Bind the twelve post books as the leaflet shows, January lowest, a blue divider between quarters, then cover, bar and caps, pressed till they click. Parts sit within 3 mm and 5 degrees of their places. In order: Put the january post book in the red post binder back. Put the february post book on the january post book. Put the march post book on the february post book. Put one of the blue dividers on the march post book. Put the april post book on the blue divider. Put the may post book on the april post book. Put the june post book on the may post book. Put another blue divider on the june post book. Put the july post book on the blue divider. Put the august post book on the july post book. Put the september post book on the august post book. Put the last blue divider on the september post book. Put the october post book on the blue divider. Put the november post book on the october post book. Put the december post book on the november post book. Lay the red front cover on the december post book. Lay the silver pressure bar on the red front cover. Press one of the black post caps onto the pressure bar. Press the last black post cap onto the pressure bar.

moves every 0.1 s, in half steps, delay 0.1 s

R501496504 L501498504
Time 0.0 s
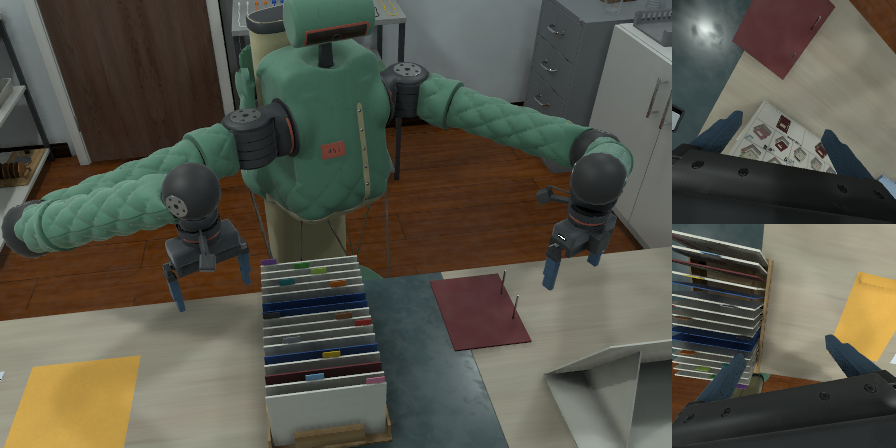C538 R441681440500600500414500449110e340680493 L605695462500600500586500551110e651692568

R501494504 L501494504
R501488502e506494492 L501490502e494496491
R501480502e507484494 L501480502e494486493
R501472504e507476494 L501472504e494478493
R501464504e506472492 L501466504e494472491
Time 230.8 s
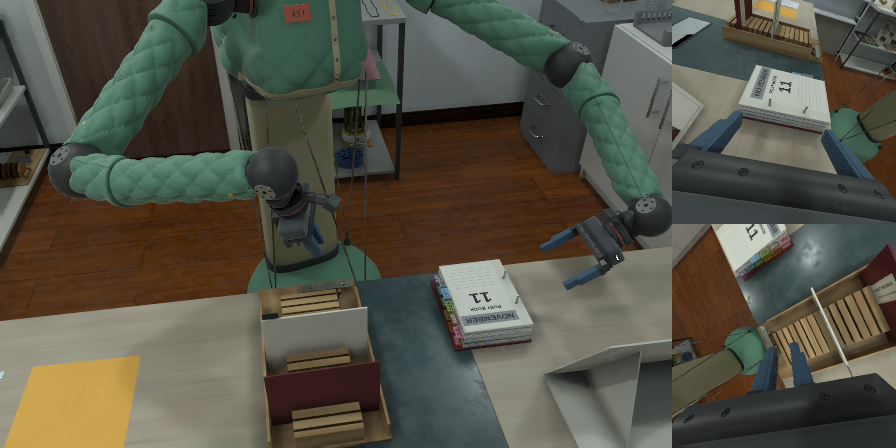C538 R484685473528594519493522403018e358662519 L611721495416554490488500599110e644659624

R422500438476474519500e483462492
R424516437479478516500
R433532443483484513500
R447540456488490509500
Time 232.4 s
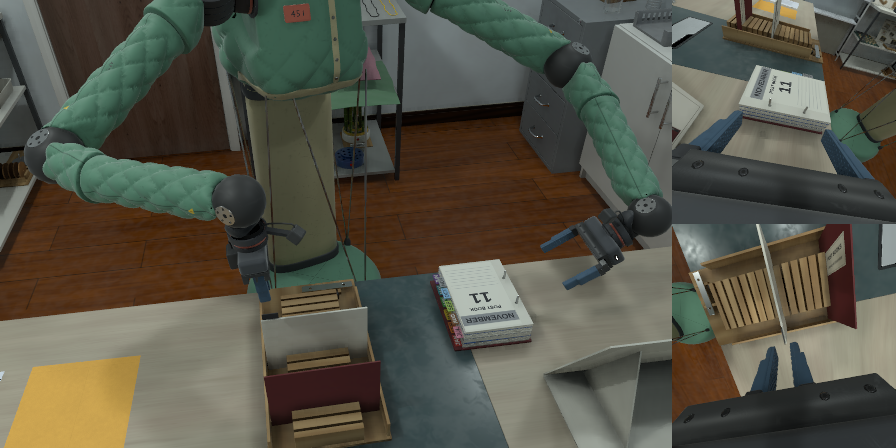C538 R460695453509600501514500401018e349654521 L610721495417554490488500599110e644659624

R501496504
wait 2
R501508502500500500494
R501524504
R503544503
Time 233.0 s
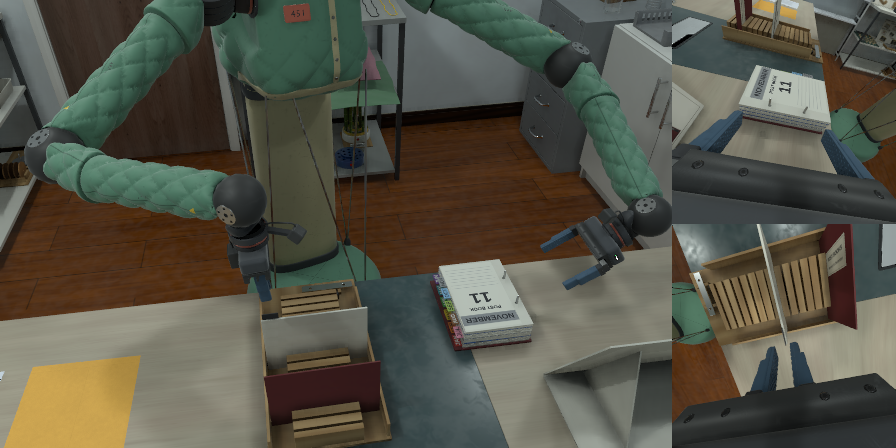C538 R460695454509600501514500401018e349654521 L610721495417554490488500599110e644659624

R505558503
R505562505
R505558503
R505550503
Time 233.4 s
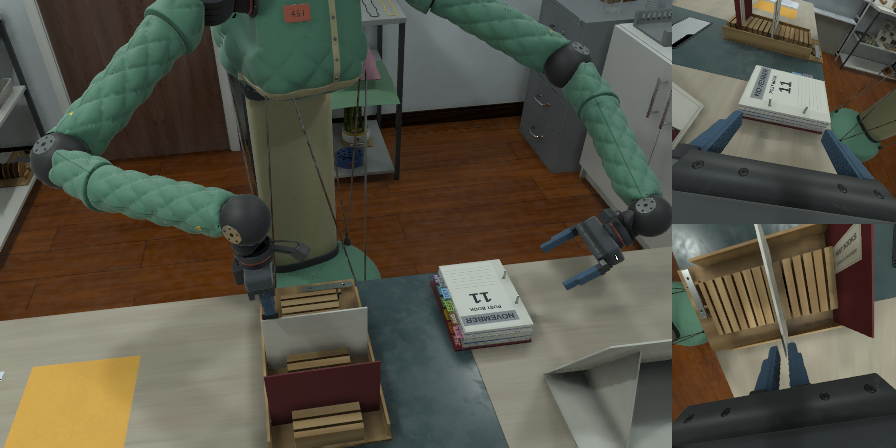C538 R461706454509600502514500401012e350659522 L610721495417554490488500599110e644659624

R505542503
R502528501
R499518502
hold
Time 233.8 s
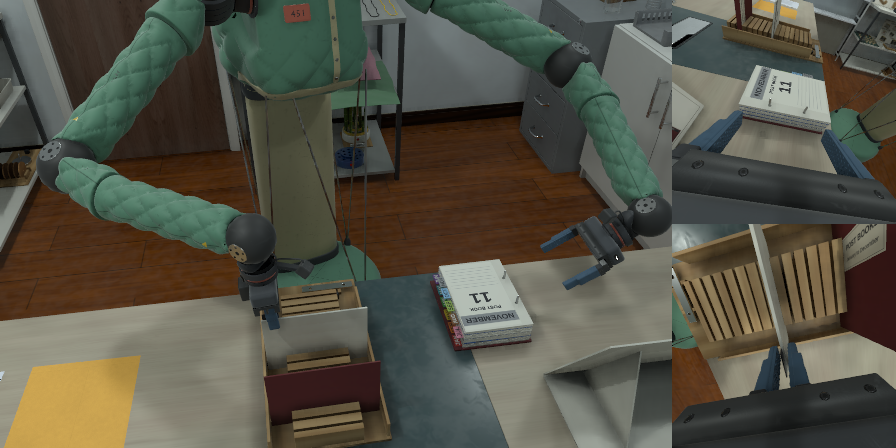C538 R462716454509600502514500401012e351662523 L610721495417554490488500599110e644659624

R499500502
hold
hold
R501496502500500500488
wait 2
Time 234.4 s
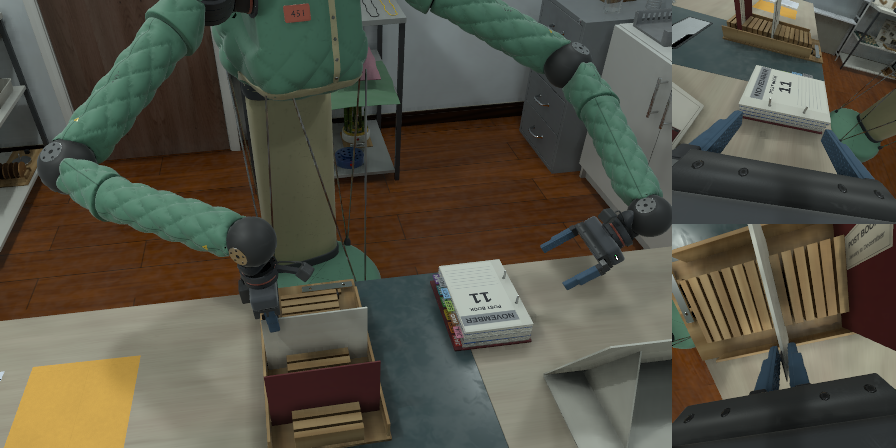C538 R462717454509600502514500401012e351663523 L610721495416554490488500599110e644659624

hold
R499498502
hold
R499492502
R499480502
R500458500
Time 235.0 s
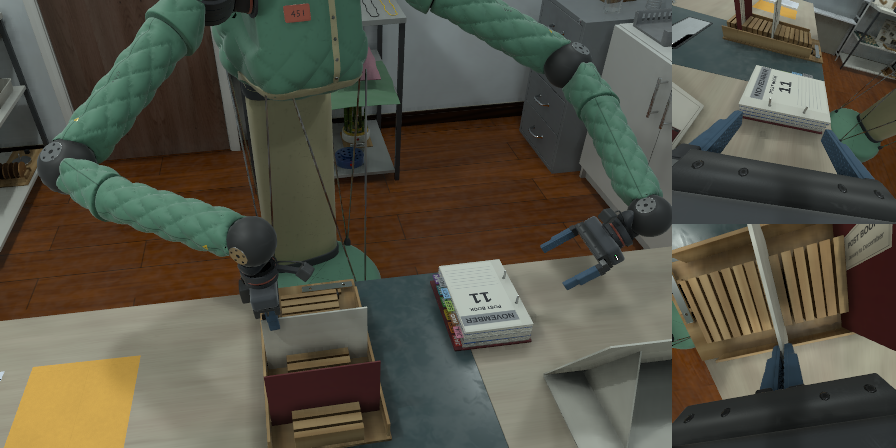C538 R462717454509600501514500401003e351663523 L610721495416554490488500599110e644659624

R501432502e510478483
R501406502
R501388502
R501384502
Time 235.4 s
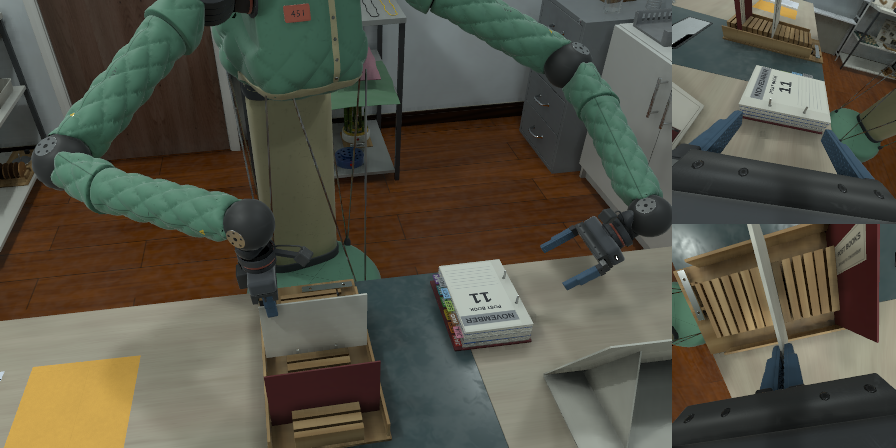C538 R462704454508600501514500401003e350658521 L610721495416554490488500599110e644659624

R501380502
R503388505
R509402510501502498500
R525414524505506495500
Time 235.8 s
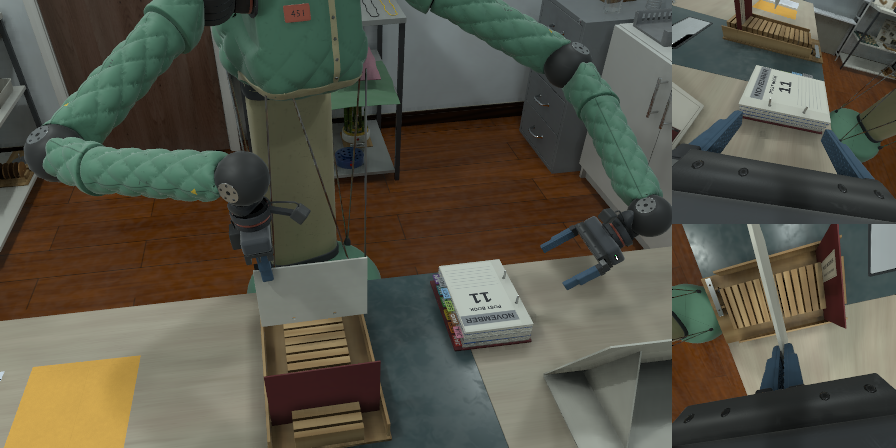C538 R463682454508600501514500401003e351650518 L610721495416554490488500599110e643659624

R548424541510510491500
R569438556515516488500e553502472
R579458566521520486500e554516478
R582478567523524484500
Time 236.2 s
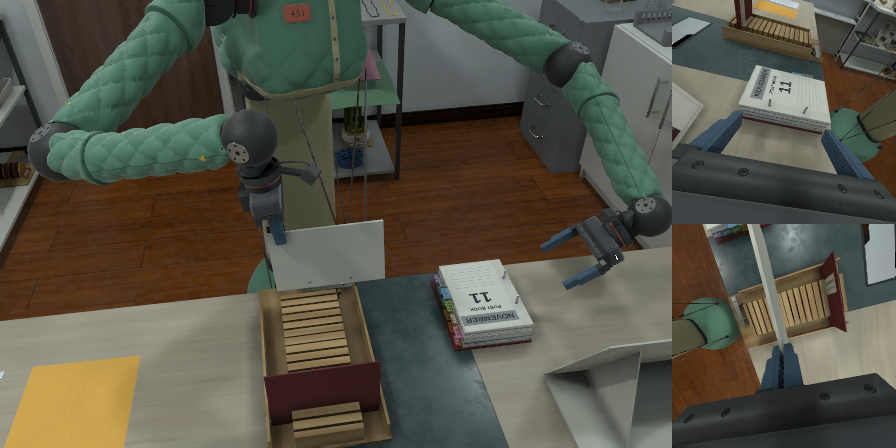C538 R471666461514599507507506400003e356648514 L610721495417554490488500599110e644659624

R577496565524524481500
R569506556525524479500
R563512552525526479500
R558516547524526479500
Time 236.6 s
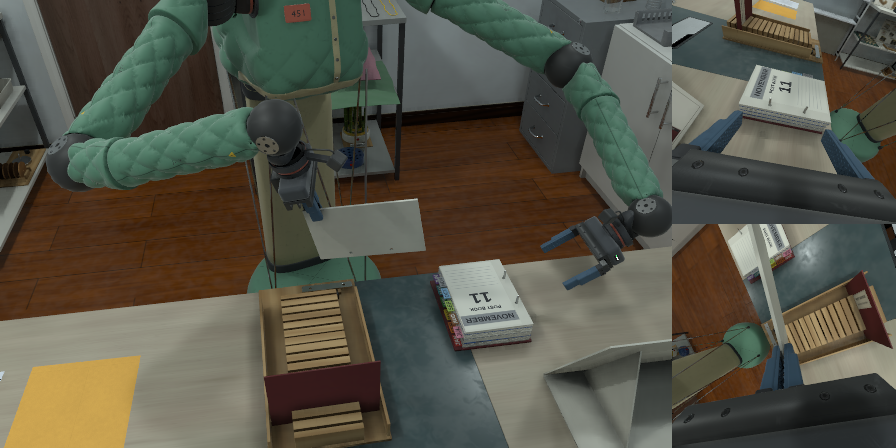C538 R488664474528594520492523403003e363655513 L611721495416554490488500599110e644659624

R555522545524526481500
R554522542526526481500
R554524540525526479500
R549526537524526479500
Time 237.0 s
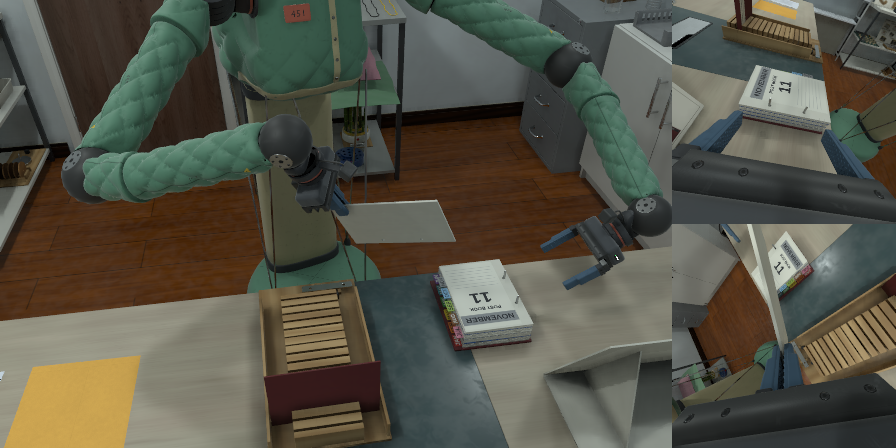C538 R500669483544585528479541411003e367665516 L611721495416554490488500599110e644659624

R547528537524524479500
R544528534524524479500
R544530532524526481500
R545532530524526481500
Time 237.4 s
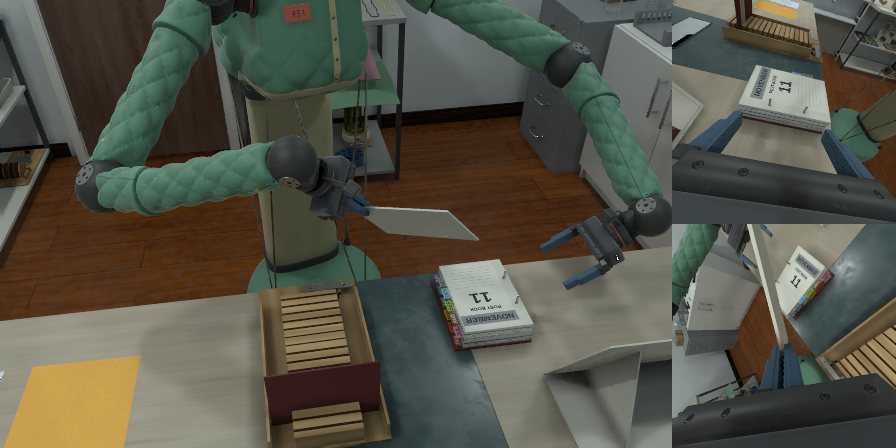C538 R510675490561572532471559424003e368676522 L611721495416554490488500599110e644659624

R543530528524526481500
R543534528524526479500
R543536528524526479500
R543536528524524479500
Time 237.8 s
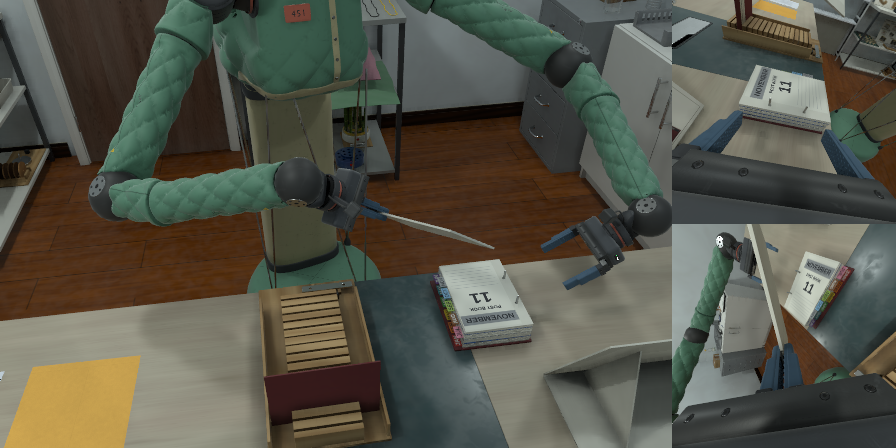C538 R520682496575558531467574442003e369688531 L611721495416554490488500599110e644659624

R540540527524524481500
R542544526525526479500
R543544524524526479500
R546550525524526479500e528564561
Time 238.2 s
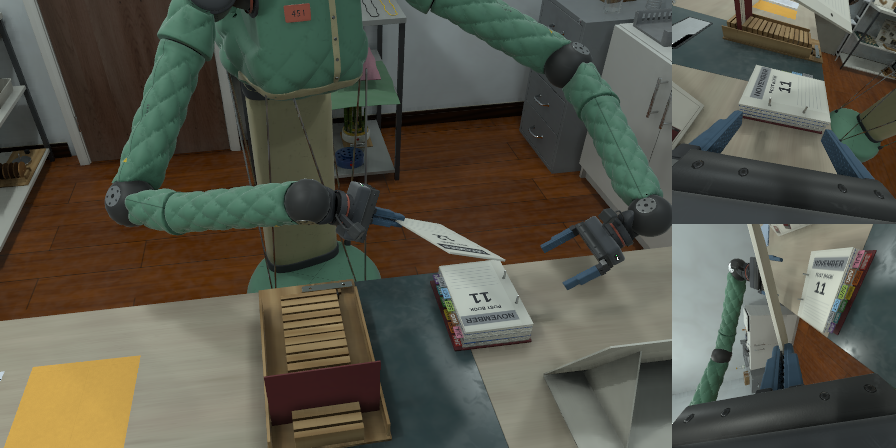C538 R529691501587542525469587462003e372701542 L611721495416554490488500599110e643659624

R546554525524526481500e533562562
R548562527524526481500
R555570527522524482500
R557574526519522485500
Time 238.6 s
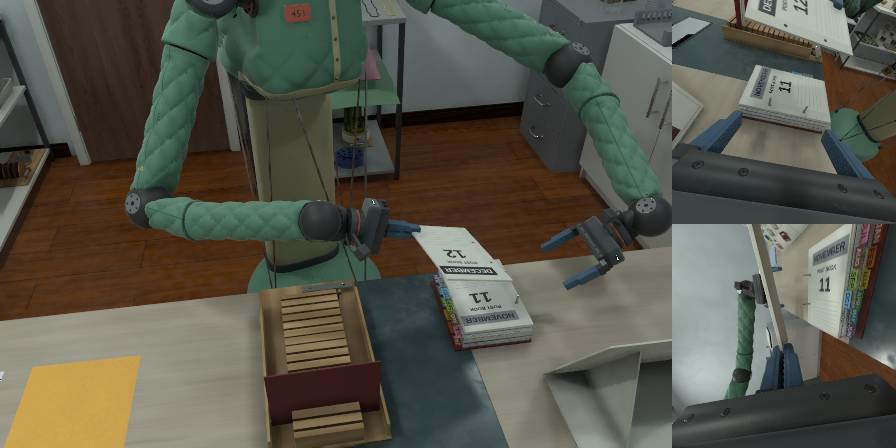C538 R539703506596526514477596484003e377714556 L611721495416554490488500599110e643659624

R554574525515516488500
R546562519510512491500
R537548513
R525532508501502498500
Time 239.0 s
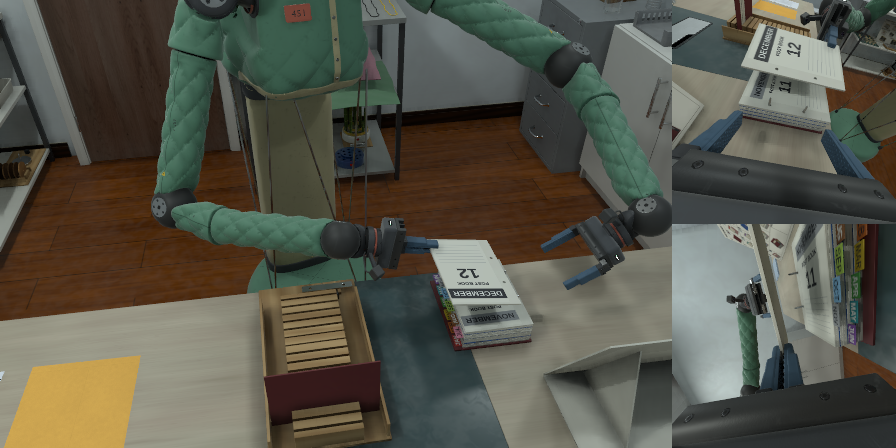C538 R551718510599516504484599498003e387725570 L611721496416554490488500599110e643659624

R514520505
R505508503
hold
hold
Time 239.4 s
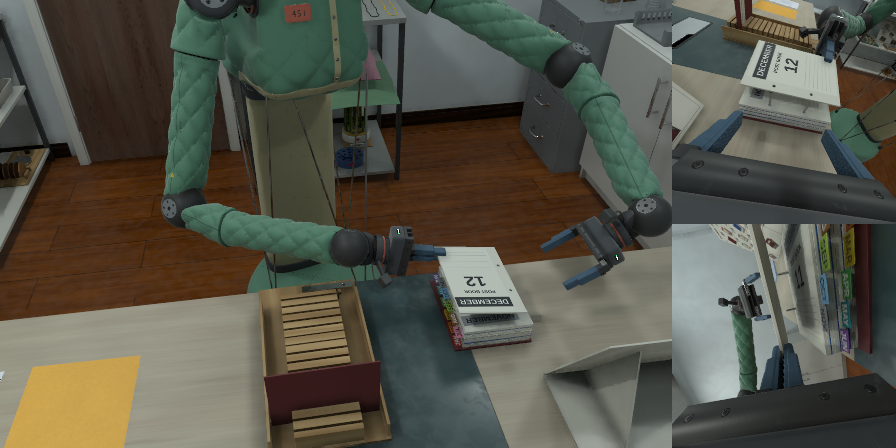C538 R554723511599515504485599499003e391727572 L611721495416554490488500599110e643659624

hold
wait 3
R496496499
hold
R498496501
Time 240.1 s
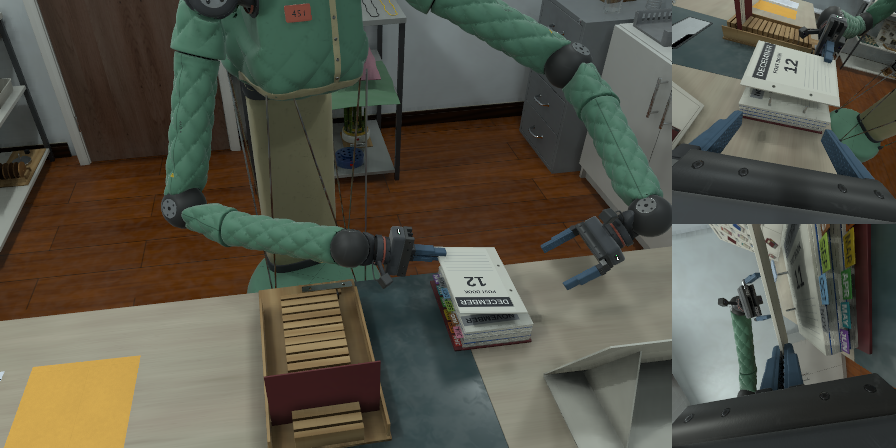C538 R554723511599515504485599499003e391727572 L611721495416554490488500599110e643659624

hold
hold
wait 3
R507498502
R515498502
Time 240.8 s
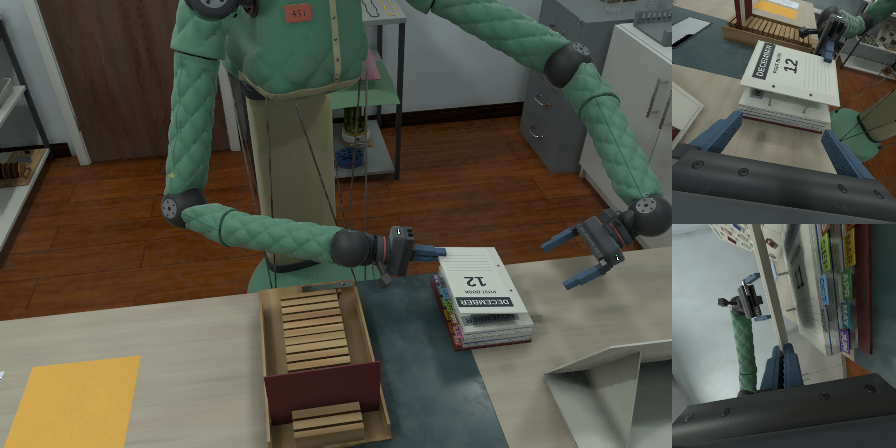C538 R555723511599515504485599499003e391727572 L611721495416554490488500599110e643659624

R521504503498502501500
R519510503
R511514503
R502514501
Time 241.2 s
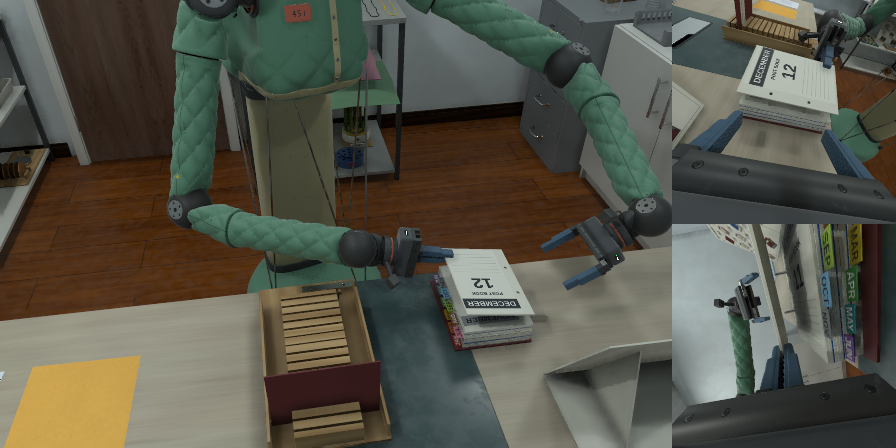C538 R559725512599516503484599498003e394728572 L611721495416554490488500599110e643659624

R496516501
R496518501
R498518501
R498512501
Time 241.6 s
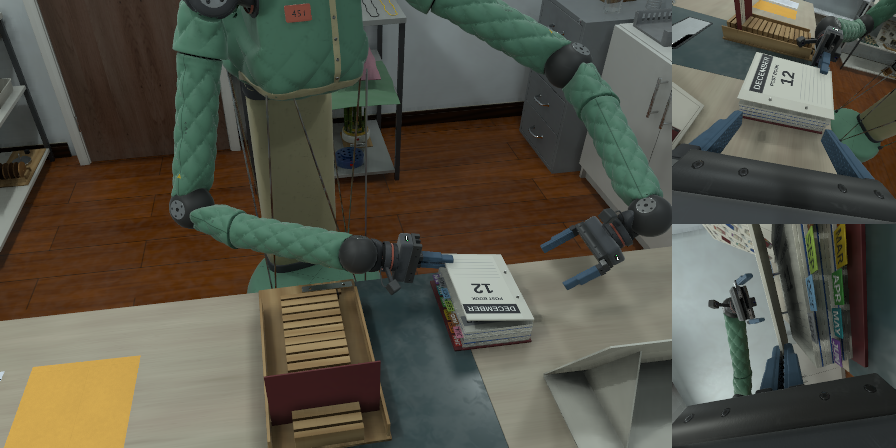C538 R559730511599515503485599498003e395729573 L611721495416554490488500599110e643659624

R499506502
hold
hold
hold
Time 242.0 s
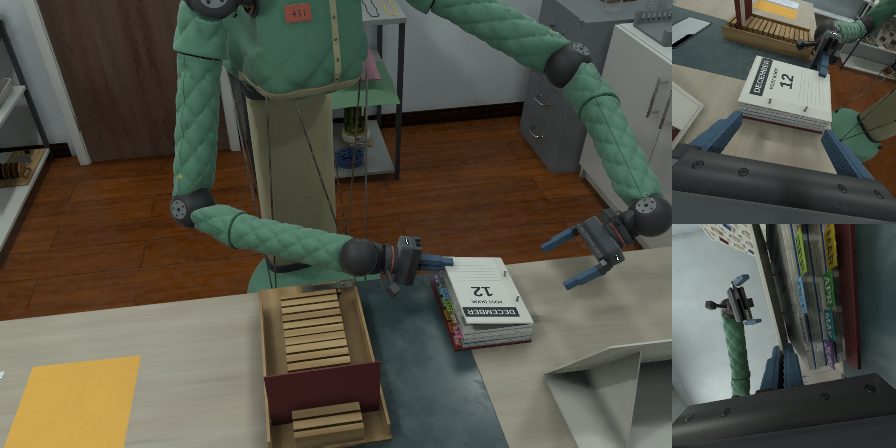C538 R559731512599516503484599498003e396729574 L611721495416554490488500599110e643659624

R498496501499500498515
hold
hold
hold
hold
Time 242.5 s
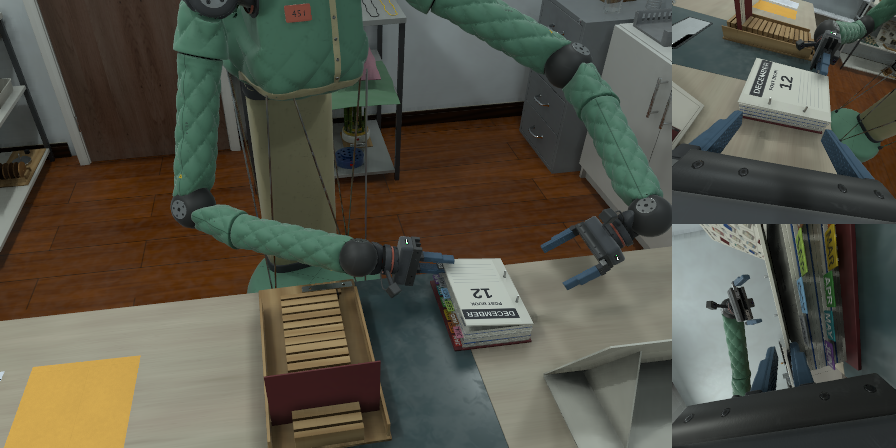C538 R559731511599515503485599498019e396729575 L611721495416554490488500599110e643659624

R496496501
R490496501
R480496501
R467496500
R452498500
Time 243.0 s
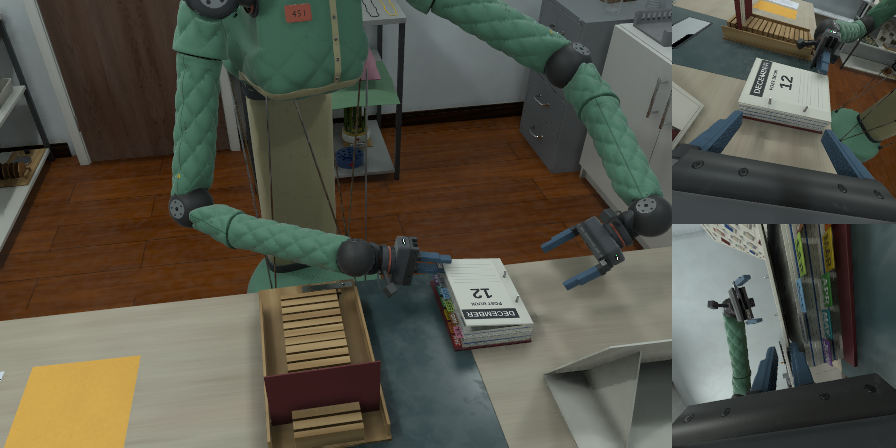C538 R557731511599515503485599498019e394729575 L611721495416554490488500599110e643659624

R446494498
R448486493500498500500
R452472482499496502500
R448456468495494503500
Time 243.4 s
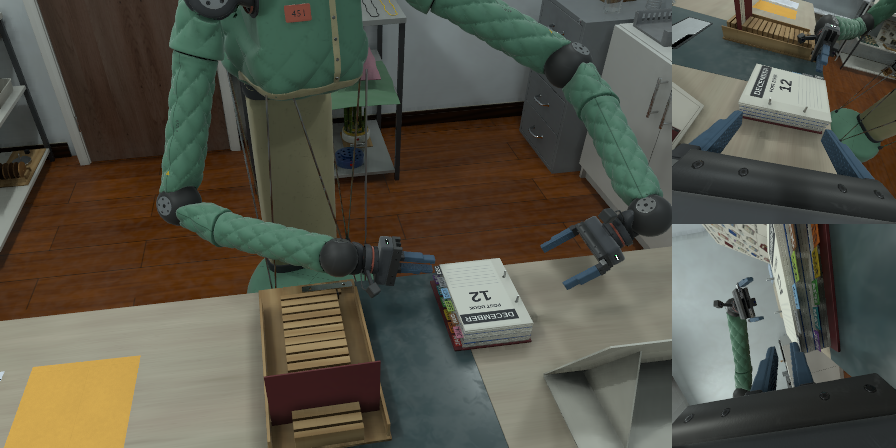C538 R547730510599515503485599498018e386728576 L611721496416554490488500599110e643659624

R441440456489490507500
R435434451486486510500
R432430447481480515500
R438436452477476516500
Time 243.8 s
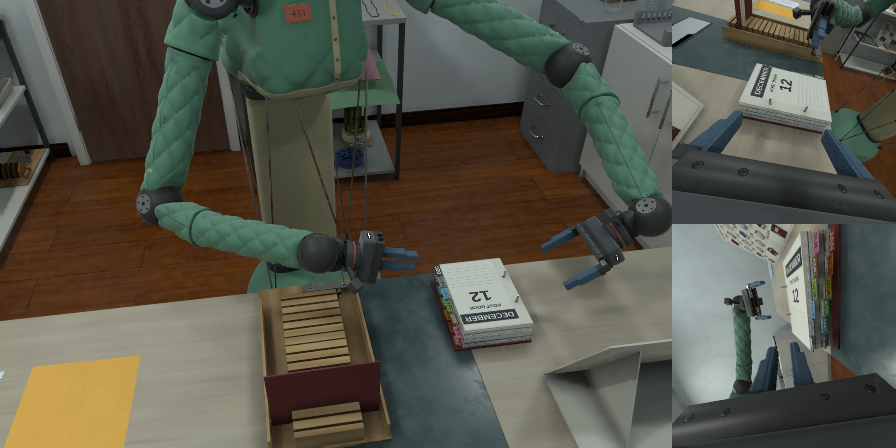C538 R535718501597522510479597489018e377721567 L611721495416554490488500599110e643659624

R443442455476474519500
R446450458476474519500
R450454459476474519500
R453458463478474518500
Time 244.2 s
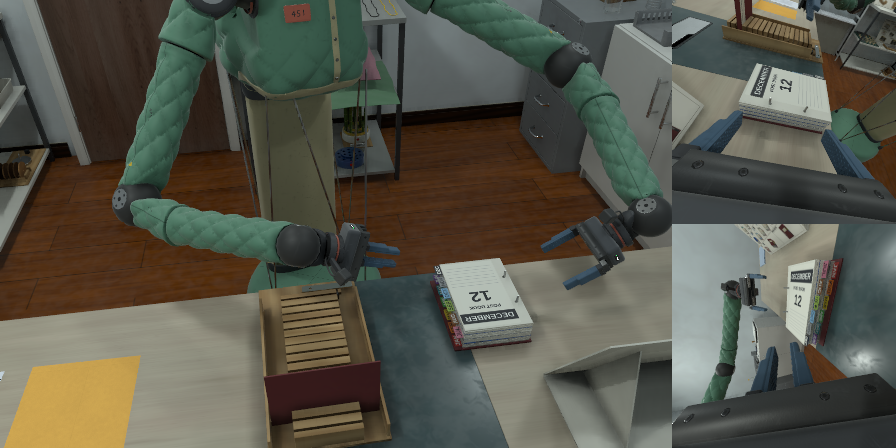C538 R524707492590537521471590468018e370708551 L611721495416554490488500599110e643659624

R453460463476476519500
R453464463476476519500
R455466462476474519500
R455464462476474519500
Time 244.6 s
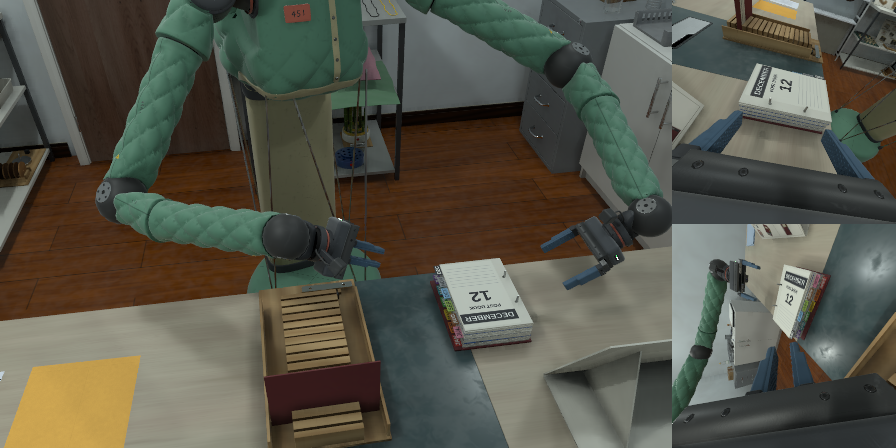C538 R514700484580553529467579448018e367696539 L611721495416554490488500599110e643659624

R455468462478474518500
R457470464478476518500
R456468460476474519500
R456470460476474519500
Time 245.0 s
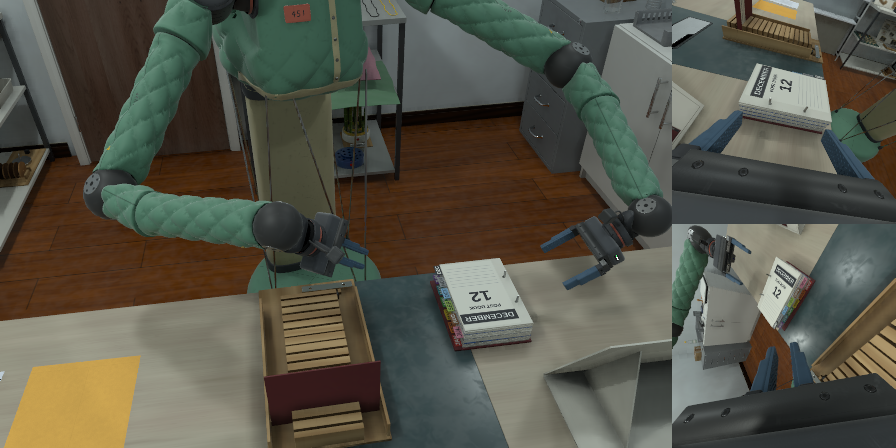C538 R506694476567567532469565430018e367685529 L611721495416554490488500599110e644659624

R454470458476474519500
R456472460476476519500e512446460
R453472454474476519500
R455474454476476519500
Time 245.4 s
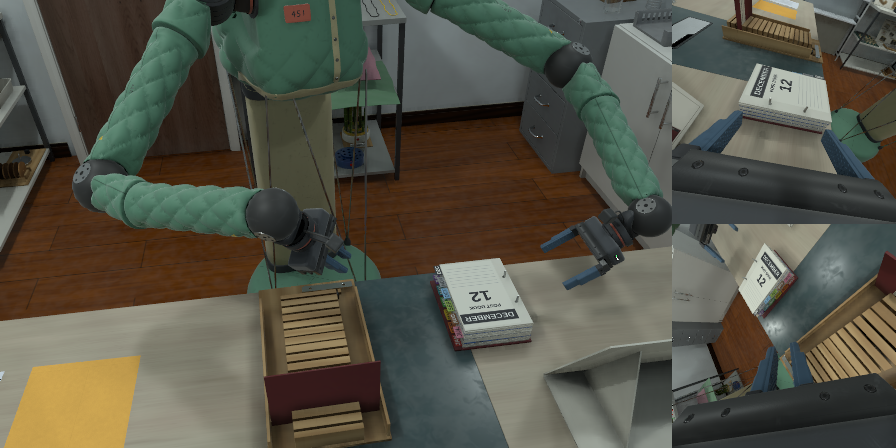C538 R497689466551580530475547415018e367674521 L611721495416554490488500599110e644659624

R454476452476474519500
R453474446476474519500
R450476443476476519500
R447478440476476519500
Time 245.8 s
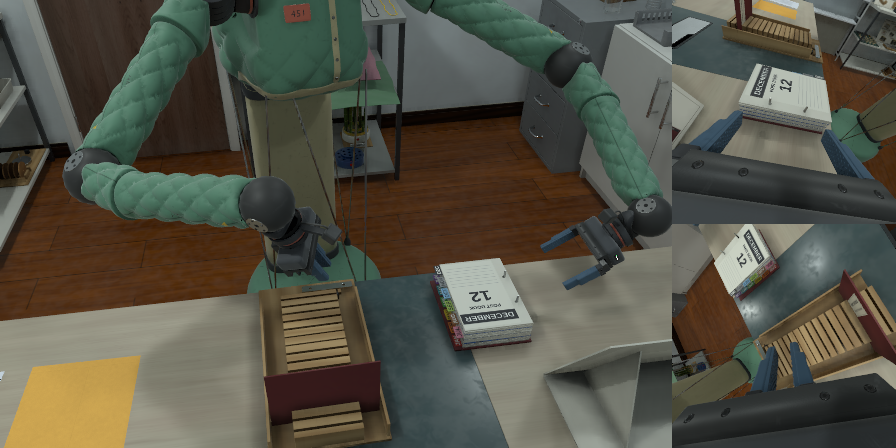C538 R487684456535591523487530405018e367664516 L611721495416554490488500599110e644659624

R445482434474474519500
R443488424474474519500
R441500416476476519500
R441514408478478518500
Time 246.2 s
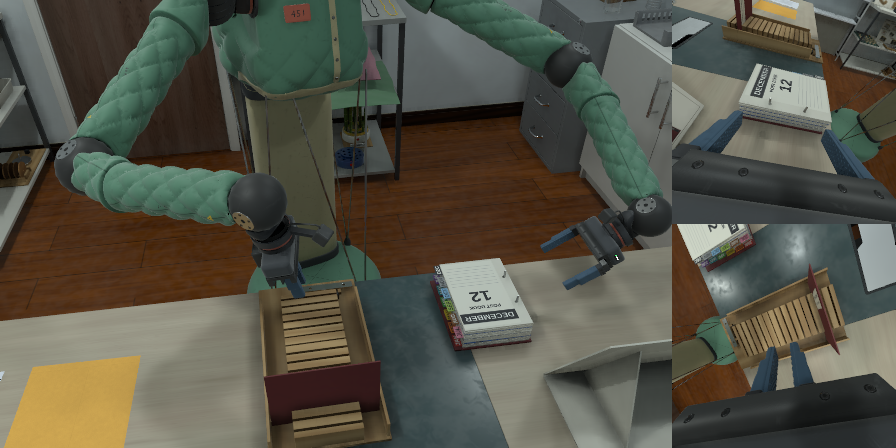C538 R476682441519597512502512401018e367655511 L611721495416554490488500599110e644659624

R449528416481482515500
R460540428486488510500
R472546447491492504500
R483540467494496502500
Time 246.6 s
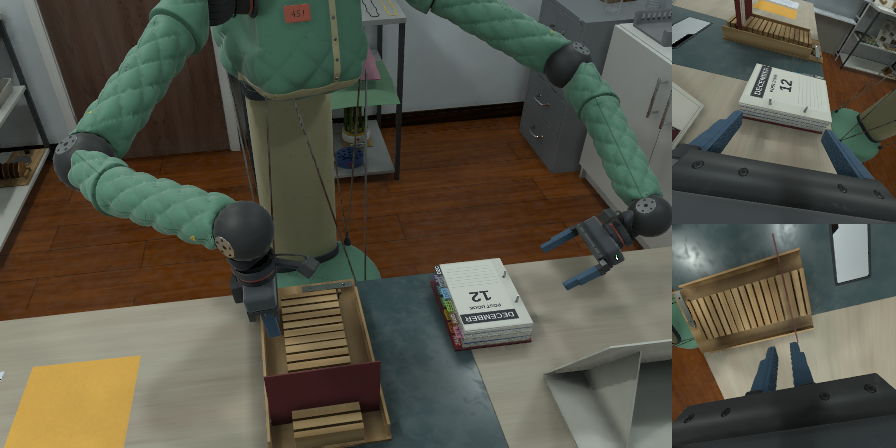C538 R467688424510600503513502401018e369651509 L611721495416554490488500599110e644659624

R489530482
R496516493
R498506499
hold
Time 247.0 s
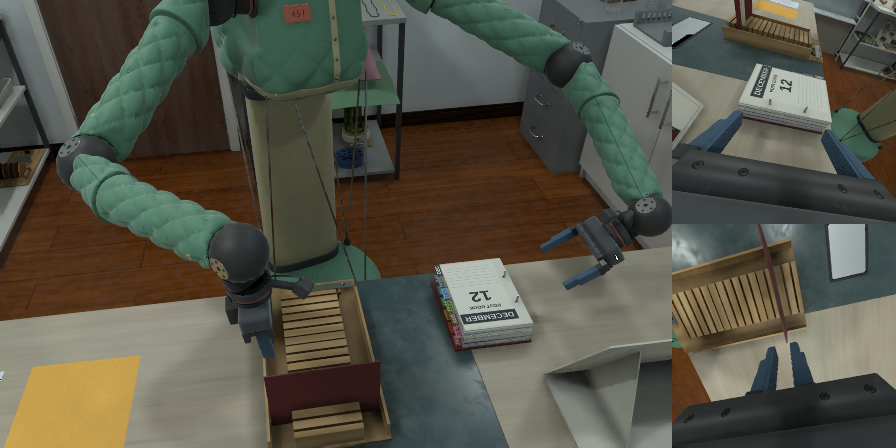C538 R465694420509600501514500401018e370653509 L610721495417554490488500599110e644659624

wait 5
R501498504
hold
hold
hold
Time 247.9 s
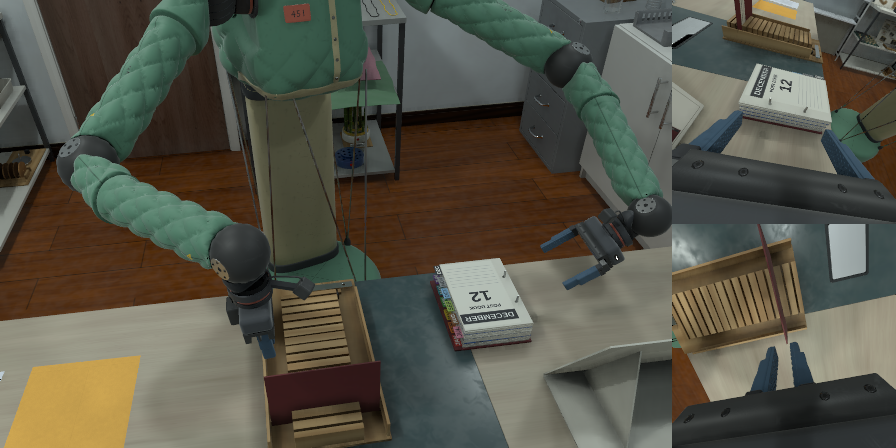C538 R465695420509600501514500401018e370653509 L610721495416554490488500599110e644659624

R499508502500500500494
R501522502e521508494
R504544501e526514495
R506558500501498502500
R505560503
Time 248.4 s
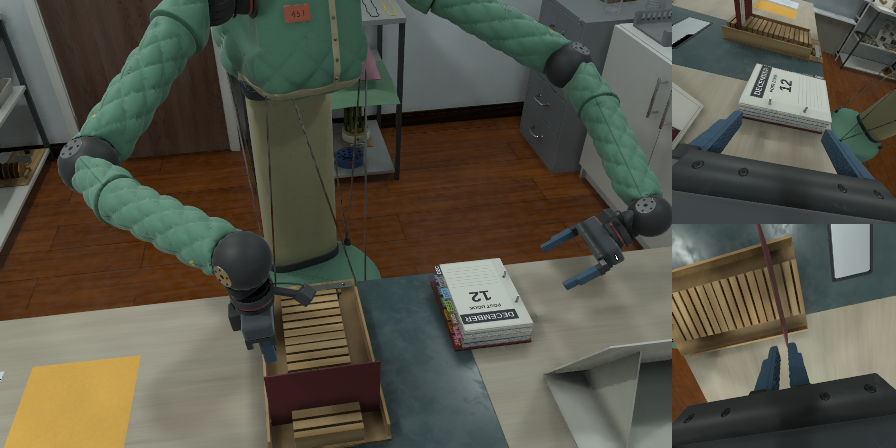C538 R465700420509600501514500401012e370654510 L610721495416554490488500599110e644659624

R505556503498500501500
R505550503
R503544503
R501530502
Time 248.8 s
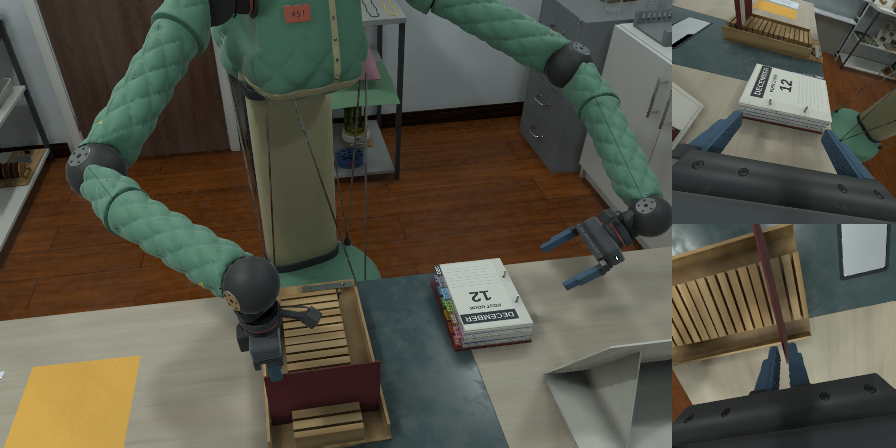C538 R467712420508600501515500401012e372659511 L611721495416554490488500599110e644659624

R501516502
R501504502
hold
hold
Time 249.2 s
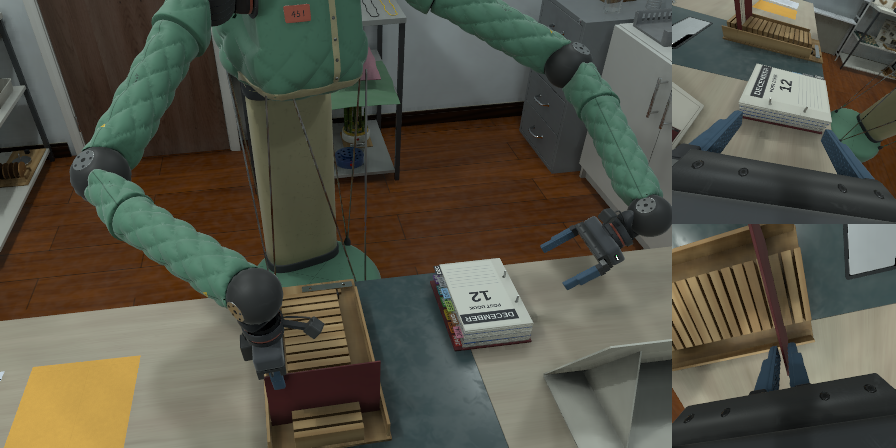C538 R467717420508600501514500401012e373661511 L611721495416554490488500599110e644659624

R499496502500500500488
hold
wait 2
R498496501
R499486502
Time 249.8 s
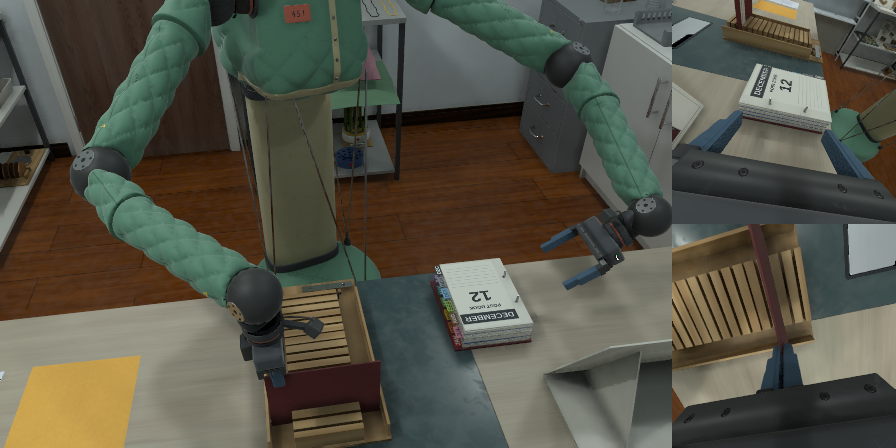C538 R467717420508600501514500401002e373661511 L611721495416554490488500599110e644659624

R499472502
R499446502
R498422501
R501402502
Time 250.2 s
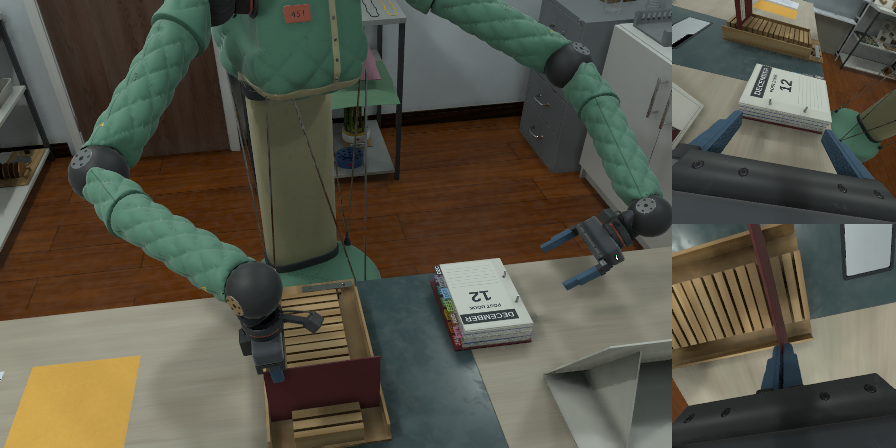C538 R467712421508600501515500401002e372659511 L611721495416554490488500599110e644659624

R501392504e515460478
R501382502
R501386502
R504392507501500498500
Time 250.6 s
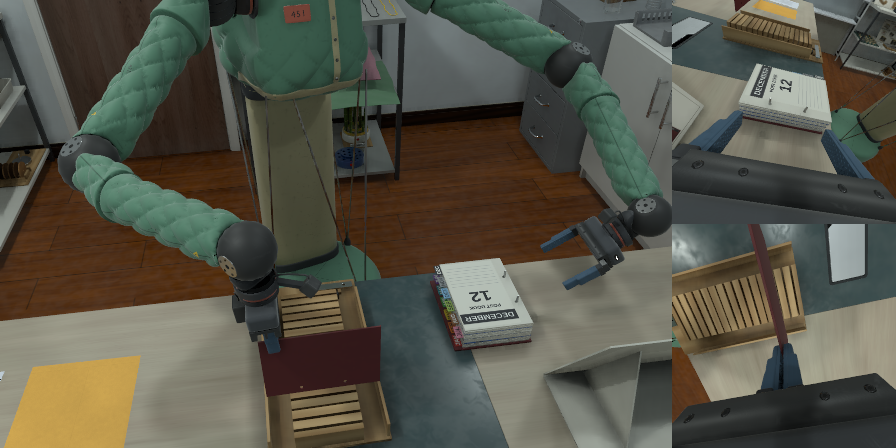C538 R467691420508600501515500401002e371651508 L610721495416554490488500599110e644659624

R508400514503502497500
R522416536507506496500
R539426556509510494500
R555442576514514490500e525504493
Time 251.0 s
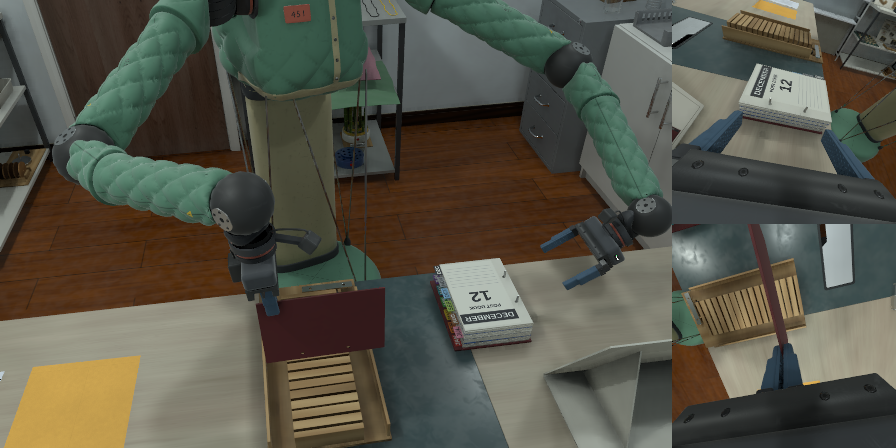C538 R469671424510599503513502401002e372645506 L611721495416554490488500599110e644659624

R562462587519518485500e526516495
R566478592522522482500
R565494588524524481500
R561504583526524481500
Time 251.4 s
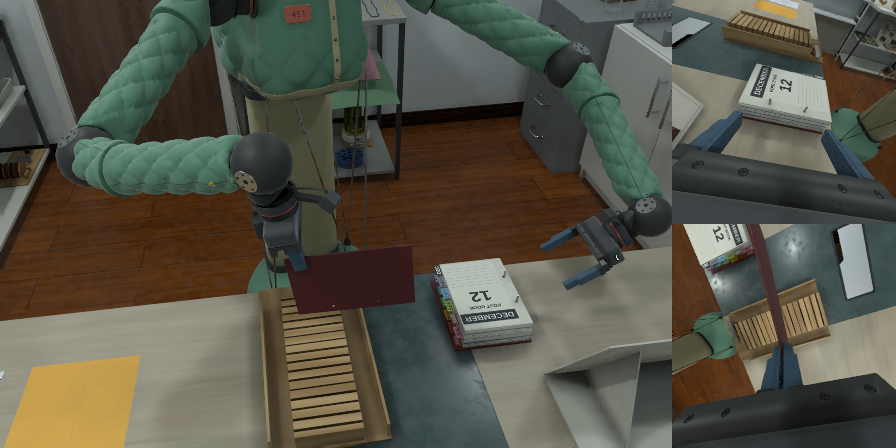C538 R481663440519597512501512401002e373647506 L611721495416554490488500599110e644659624

R557512576526524481500
R554514571526526481500
R550516565524526481500
R548520564524526481500
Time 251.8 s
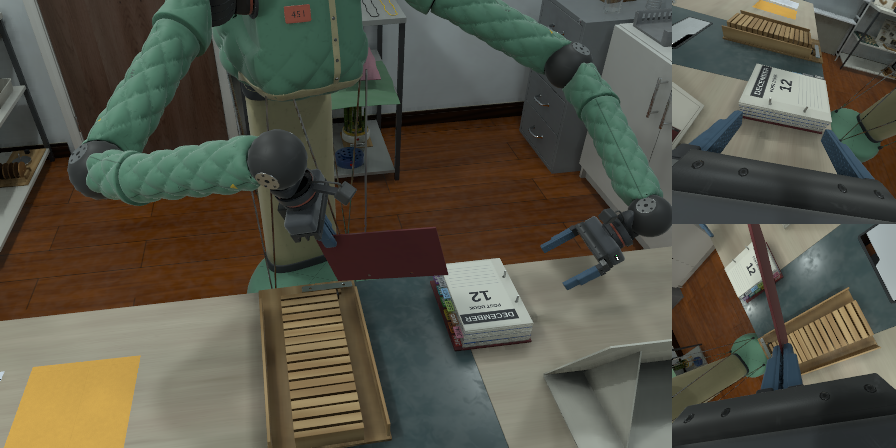C538 R494665455535591524486530406002e375657509 L611721495416554490488500599110e644659624

R544522559524524479500
R544524557525524479500
R542524551524524481500
R542528551524526481500
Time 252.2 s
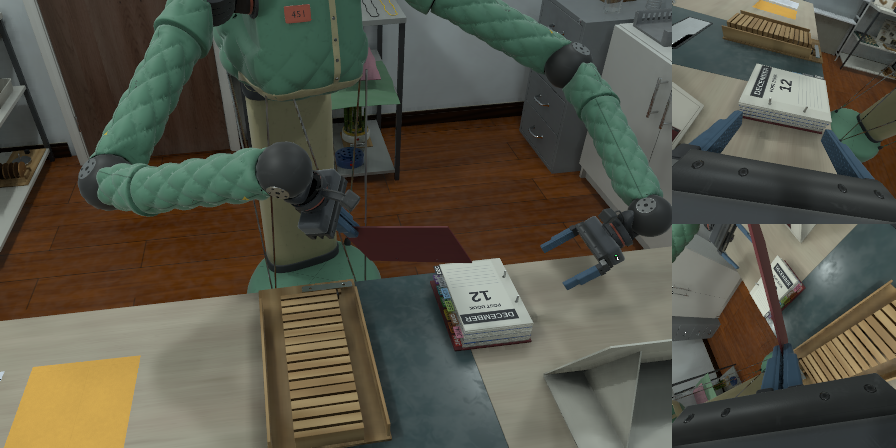C538 R504669468551580531476548416002e374668515 L611721495416554490488500599110e644659624

R542528549524526481500
R539528548524524479500
R539528546524524479500
R539532546524524481500
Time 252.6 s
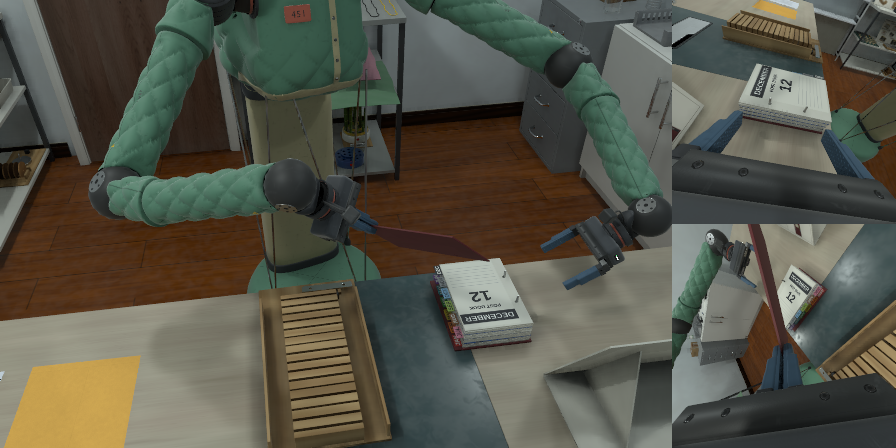C538 R513675477566567533469565430002e374680522 L611721495416554490488500599110e644659624

R539534546524526481500e508558546
R538534544522526482500
R539538546524526479500
R540540543524524479500
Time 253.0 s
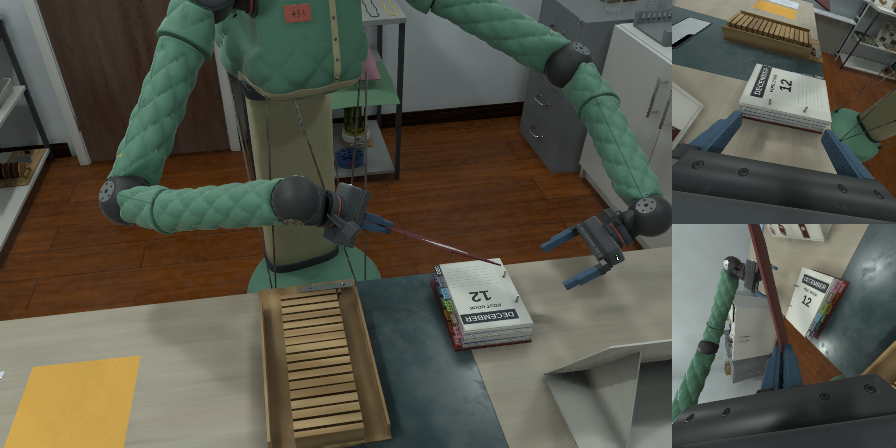C538 R521683486580553529467579449002e373692532 L611721495416554490488500599110e644659624

R542542543524524481500
R542546543524524481500
R545552544524526481500
R547558546522526482500
